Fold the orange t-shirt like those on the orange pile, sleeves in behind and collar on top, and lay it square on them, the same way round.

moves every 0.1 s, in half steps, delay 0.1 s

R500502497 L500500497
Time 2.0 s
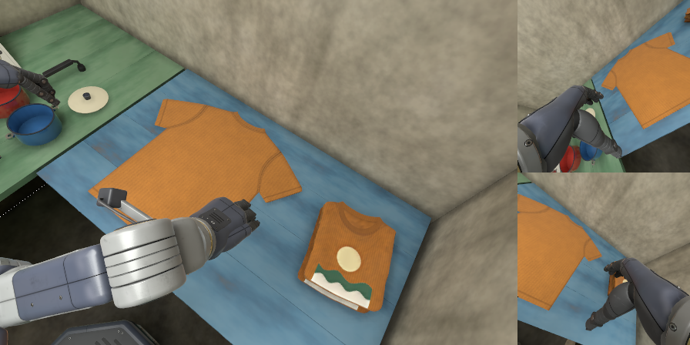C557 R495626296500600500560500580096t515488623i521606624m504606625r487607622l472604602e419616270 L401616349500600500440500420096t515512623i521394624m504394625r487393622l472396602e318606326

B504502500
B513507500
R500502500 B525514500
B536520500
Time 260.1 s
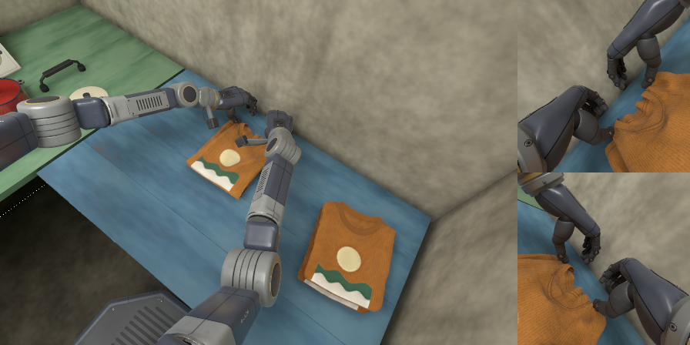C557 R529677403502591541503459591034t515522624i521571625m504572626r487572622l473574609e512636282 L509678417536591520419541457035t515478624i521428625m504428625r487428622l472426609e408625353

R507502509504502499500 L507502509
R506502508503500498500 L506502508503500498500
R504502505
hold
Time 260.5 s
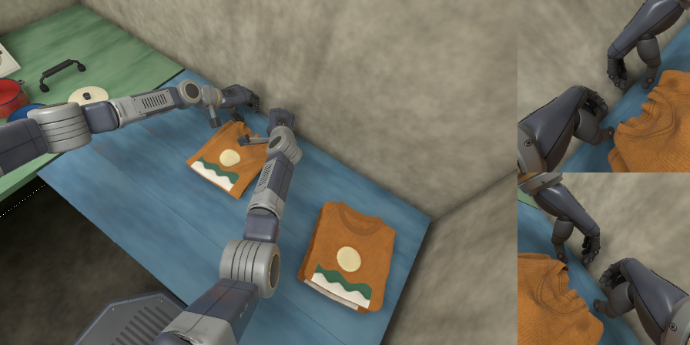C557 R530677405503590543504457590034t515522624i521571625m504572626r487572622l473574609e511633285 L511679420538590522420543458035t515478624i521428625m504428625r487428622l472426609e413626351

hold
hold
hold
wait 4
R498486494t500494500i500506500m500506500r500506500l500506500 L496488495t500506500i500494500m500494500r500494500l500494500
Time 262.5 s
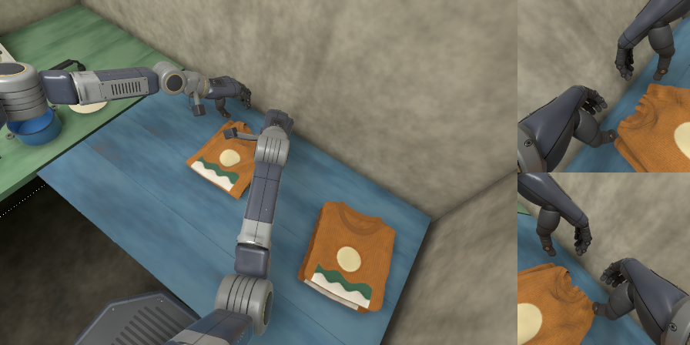C557 R525664388503593536524465590046t515517624i521577625m504578626r487578622l473580609e510646272 L500665410532594513415534460046t515484624i521423625m504422625r487422622l472420609e394612360

R474494447492518509500 L463492455492506509500
R470498452492518509500e487518480 L463494455492508509500
R471502456492518506500 L464496454492508509500
R472502461491520505500 L467498455493508508500e467480500
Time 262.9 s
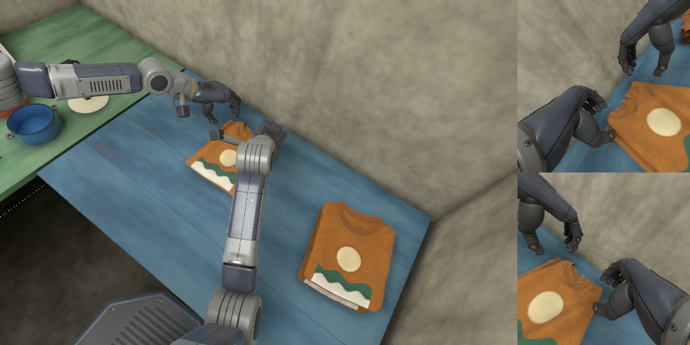C557 R519663377502595530539472588046t515517624i521577625m504578626r487578622l473580609e505651266 L492663400526596506411527463046t515484624i521423625m504422625r487422622l472420609e385608361

R472504464490520503500 L470500455494508505500
R473504465491520502500 L469504453494508505500
R474506467493520501500 L470504452494508505500
R475506468494520502500 L470506452495508504500
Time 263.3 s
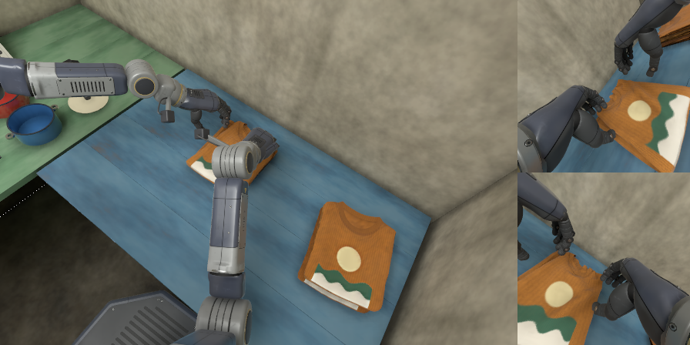C557 R513664369504597524553478582046t515517624i521577625m504578626r487578622l473580609e501654264 L485664390522598501408521467046t515484624i521423625m504422625r487422622l472420609e377605360

R477508470492520503500 L472508451495508504500e472494494
R478510472491520502500 L474510454495506504500
R478510474493518501500 L478510459495506504500
R480510475494518502500 L481512462495508504500
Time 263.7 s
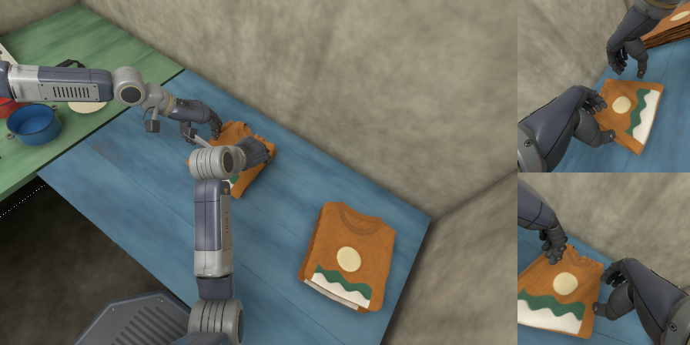C557 R508665363506598518565483574046t515517624i521577625m504578626r487578622l473580609e498655264 L479665380519598496406518471046t515484624i521423625m504422625r487422622l472420609e371604359

R482510476494518502500 L483512465495506504500
R484512479494516502500 L487514470495506504500
R486514483493514501500 L489514476
R488520484496508501500 L492520481498502501500e496502498
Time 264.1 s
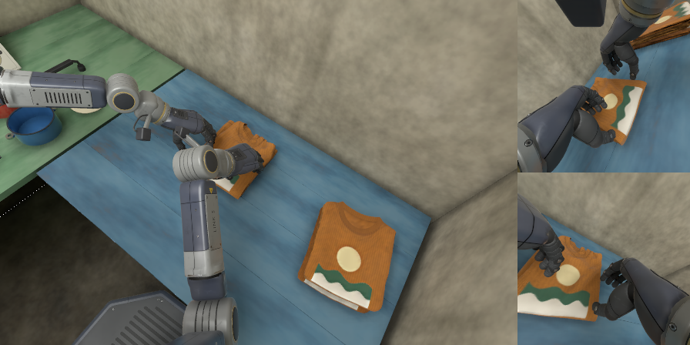C557 R505667358506599514574486566046t515517624i521577625m504578626r487578622l473580609e495655264 L476668374517598493404514475046t515484624i521423625m504422625r487422622l472420609e367606357

R487524487 L495526484
R489530489500500500500 L496528485
R490528490 L497526487
R494518495
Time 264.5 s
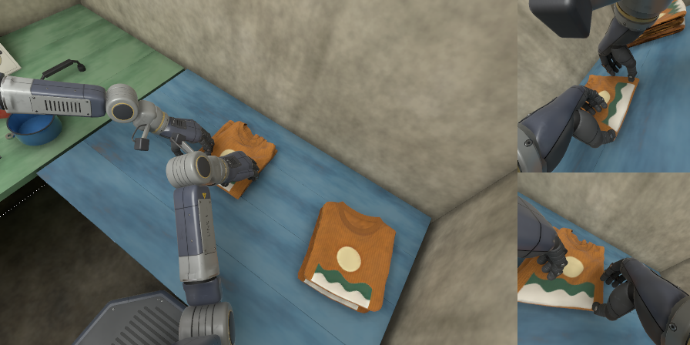C557 R502673355506599511576488564046t515517624i521577625m504578626r487578622l473580609e494657262 L474673370516598492404514476046t515484624i521423625m504422625r487422622l472420609e367607356

L499506498
R499502498
hold
hold
R496506495 L498504497500502500500
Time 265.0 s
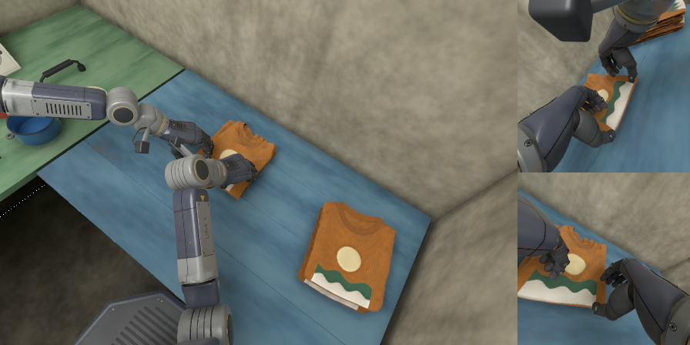C557 R502674355506599511576488564046t515517624i521577625m504578626r487578622l473580609e493657261 L474674369516598492404514476046t515484624i521423625m504422625r487422622l472420609e367608356

R495510494502502499500 L495510496
R492512493502504499500 L493514498500504500500
R491514492502504499500 L493516498
R492518493502504499500 L495516496500504500500
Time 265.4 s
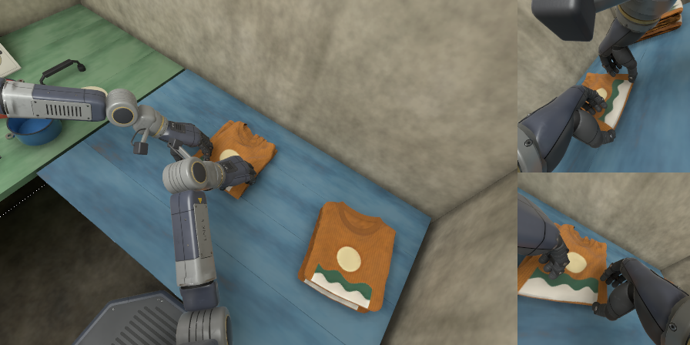C557 R501676354507599512577487563046t515517624i521577625m504578626r487578622l473580609e493658260 L473676369516598491404514478046t515484624i521423625m504422625r487422622l472420609e366610355

R494520495502504499500 L496518495500504500500
R498520497 L499520498
R499520498 L499520498
R500520497 L500518497
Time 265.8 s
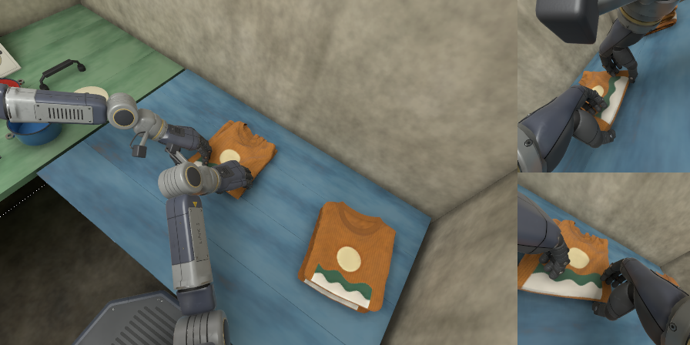C557 R499680354508599513578486561046t515517624i521577625m504578626r487578622l473580609e492659258 L473680369516598491403514480046t515484624i521423625m504422625r487422622l472420609e366613354

R500518497 L500518497e504506499
R502516499 L500516497e504506499
R500514500 L500512497e502506499
L500508497e502504499
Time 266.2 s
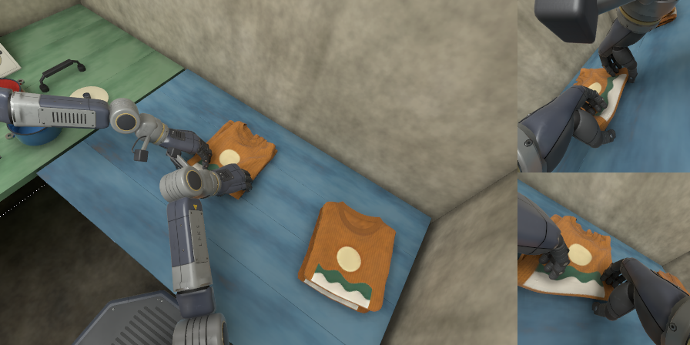C557 R499684354508599513578486561046t515517624i521577625m504578626r487578622l473580609e491659257 L473684369516598491403514480046t515484624i521423625m504423625r487422622l472420609e367615354

hold
R500506497
hold
Rt501504500i500496500m500495500r500495500l500496500 Lt500494500i500504500m500504500r500504500l500504500
Rt500505500i500495500 Li500505500m500505500r500505500l500505500
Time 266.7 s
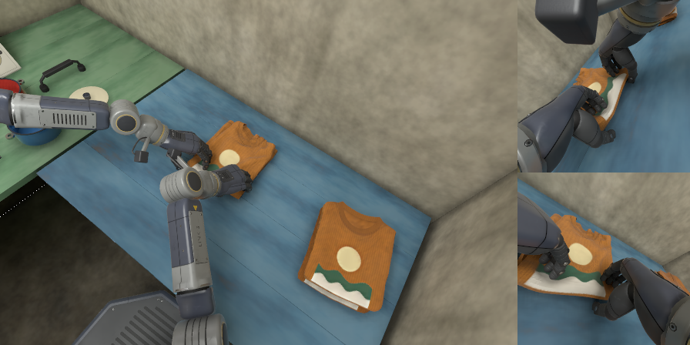C557 R499684354508599513578486561046t515517624i521577625m504578625r487578622l473580609e491659256 L473684369516598491403514480046t515484624i521423625m504423625r487422622l472420609e367615354

Ri500495500m500495500r500494500l500495500 Lt500494500i500505500r500505500
Rt500504500i500495500m500495500r500494500l500495500 L499504498t500495500i500505500m500505500r500505500l500505500
Rt500504500i500495500m500495500r500494500l500495500 Lt500496500i500505500m500504500r500505500l500505500
Ri500495500m500495500r500494500l500495500 Lt500496500i500505500m500504500r500506500l500505500
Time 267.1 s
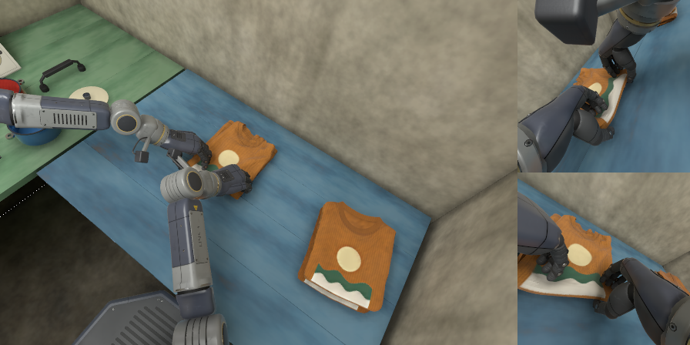C557 R500684354508599513578485560037t515521624i521572626m504573625r487571622l473574609e491659256 L473684369516598491403514480035t515477624i521428625m504427625r487427622l472426609e367616354

Rt500504500i500494500m500495500r500494500l500495500 Lt500496500i500505500m500504500r500506500l500505500
Rt500504500i500494500m500495500r500494500l500495500 Lt500496500i500506500m500504501r500506500l500505500
Rt500504500i500494500m500495500r500494500l500495500 Lt500495500i500506500m500504501r500506500l500505500
Rt500505500i500493500m500495500r500494500l500495500 Lt500495500i500506500m500505500r500507499l500505500
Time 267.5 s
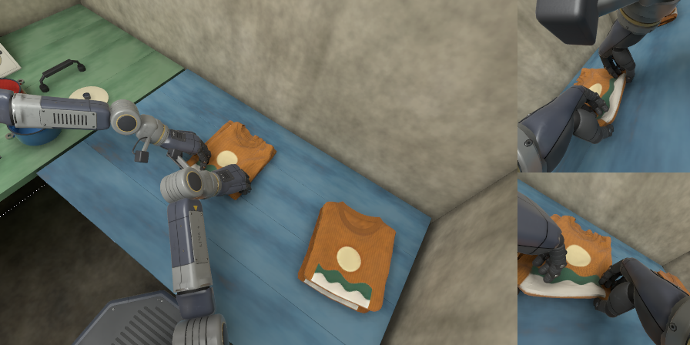C557 R500684354509599513578485560028t515525624i521567626m504568625r487564622l472568609e491659256 L473684369517598491403514480026t515473625i521433626m504431625r487433622l472432609e367616354

Rt500505500i500493499m500495500r500494499l500495500 Lt500495500i500507500m500506500r500507499l500505500
Rt499505500i500492499m500495500r500494499l500495500 Lt500495500i500507500m500506500r500507499l500505500
Rt499506500i500492499m500495500r500494500l500495500 Lt500495500i500508499m500505500r500506500l500506500
Rt499507499m500495500r500495500l500495500 Lt500494500i500509499m500506500r500505500l500506500
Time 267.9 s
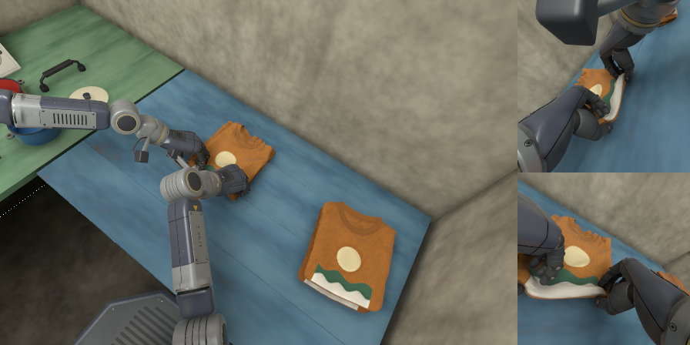C557 R500684354509599513578485560019t515528625i521561626m504563625r487557622l472562609e491659256 L473684369517598491403515480016t515468625i521438627m504436626r487440622l472438609e367616354

Rt500508499i500493499m500495500r500495500l500495500 Lt500494500i500509499m500506500r500506500l501506500
Rt500508499i500493499m500495500r500494499l500494500 Lt500493499i500508499m500506499r501506500l501506500
Ri500493499m500495500r500494500l500494500 Lt500492499i499509498m500501499r501506499l500506500
Rt500502499i500493499m500495500l501494500 Lt499491499i499505498r501507499l500505500
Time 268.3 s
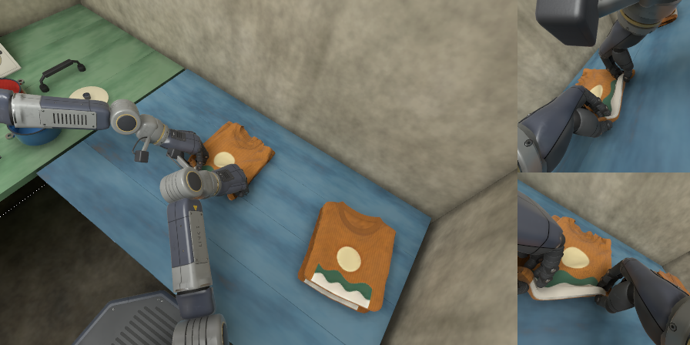C557 R500684354509599513578485561010t515532625i521556626m504558625r487551622l472555609e491659257 L473683369517598491403515480007t515464626i522444627m504441626r487445622l472446609e367615354

Ri500492499m500494500 Lt501483494i498511496m500505498l500502500
Ri499498499m500496500r501498499 Lt503471487i498518493m500509497r501505498
Rt501519495i499492497m500497498r501500499 Lt505462479i498525489m500512495r501507497
Rt503532489i498486494m500494496 Lt504463480
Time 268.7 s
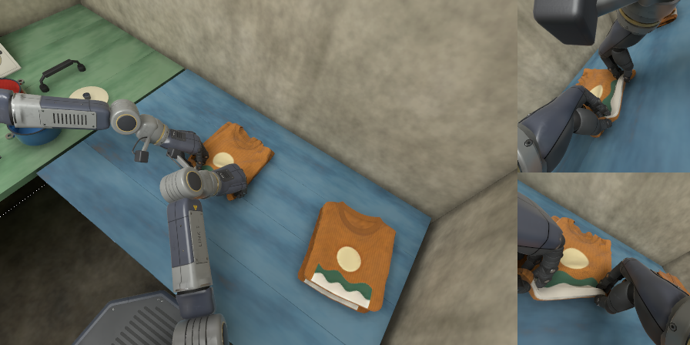C557 R500683354509599513578485561008t515530625i522551626m504554626r487548622l473549609e491659257 L473683369517598491403515480004t515462625i521444627m504442625r487448623l472450610e367615354

Rt505541482i498482491m501491495 Lm501510496r501505498
R500508497500500500500i498481491r500499500 L497508500500500500500
R503508500502500499500t505539481 L500508500500500497500
R504508502503502498500m500491496 L501508502499500496500t504463481l500501500
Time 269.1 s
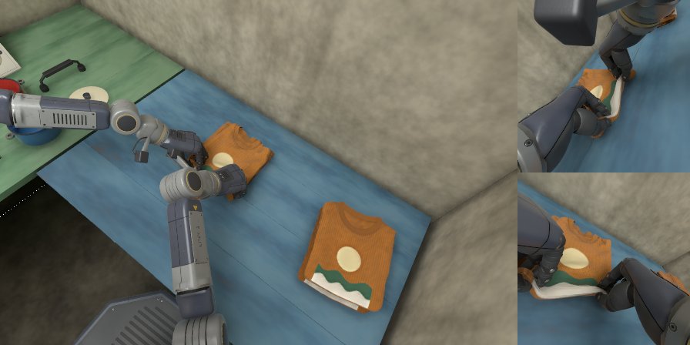C557 R500684354508599513578485561003t515535625i521552626m504553625r488548622l473549609e491659256 L473684369517598491403515480003t515461625i521444627m504443625r488450622l472450610e367616353

R506510501502502496500 L503508500499500496500r500504498
R506510501i498477490m500491496 L503508500502500496500
R507510499500500497500 L504508502502500496500i498526489m500510496
R507510499502500496500 L504508502500500497500
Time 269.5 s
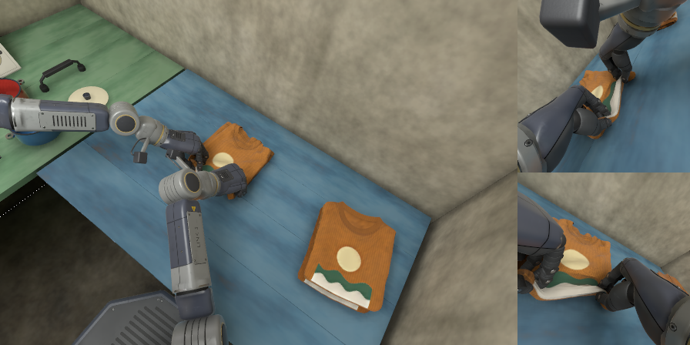C557 R500684355511598515578482560003t515535625i521553626m504553625r488548622l473549609e491659256 L474684369521598492404519480002t515461625i521444627m504444625r488451621l472451610e366618352

R506510501502500496500m500491496 L504508502500500497500
R507510502503500498500 L504508502501500494500t504462480
R507510502503500498500 L504508502501500494500t504461480
R506510501502502496500t504538481 L506508501502498496500
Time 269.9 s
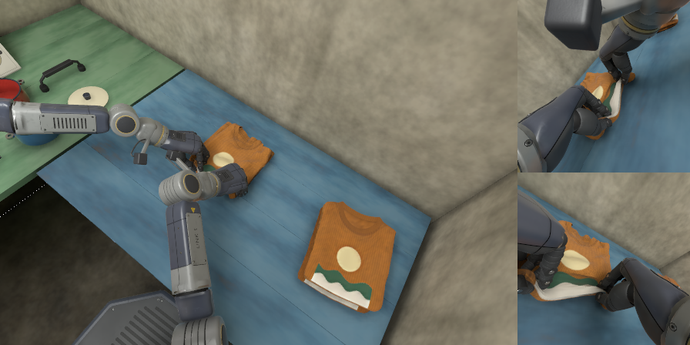C557 R501684355514597518577478560003t515535625i522552626m504552625r488548622l473549609e491659255 L475684369525597493405523481002t516462625i522445627m503445625r488452621l472451610e365621351

R508510501502502496500 L506510501502498496500
R508510501502500496500 L506510501499500496500
R507510502 L506508501499500496500
R507510502502500496500 L504508499501500494500
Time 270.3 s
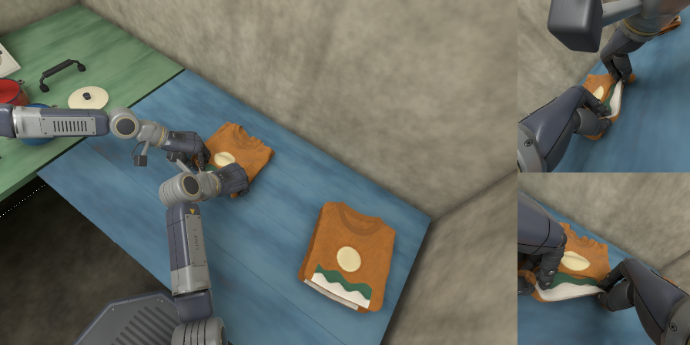C557 R502684356516597520577475559003t515535625i522552626m504553625r488548622l473549609e491659255 L476684370528596494406526480002t516462625i522445627m503445625r488452620l472451610e365623349

R507510502 L504510499
hold
R504510499500502500500 L503508500
L503508500500500500500
